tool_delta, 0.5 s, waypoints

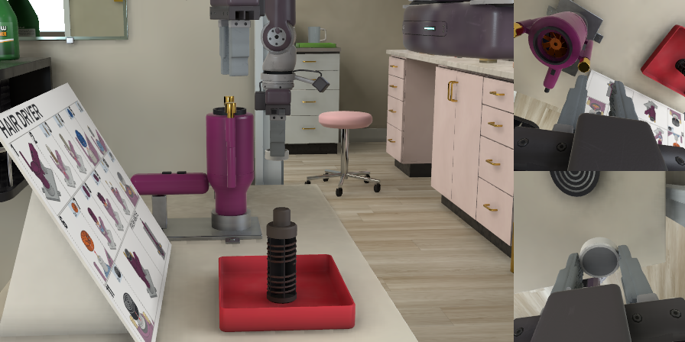R 40 260 1517, -1 100 0, 1 0 100, 45. L -36 76 1192, -1 100 0, 36 0 -93, 30. Base. Camera 361, 0 20 98, 100 0 0

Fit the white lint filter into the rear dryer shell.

R521440395501500467492 L490617473500500500500 B500500500
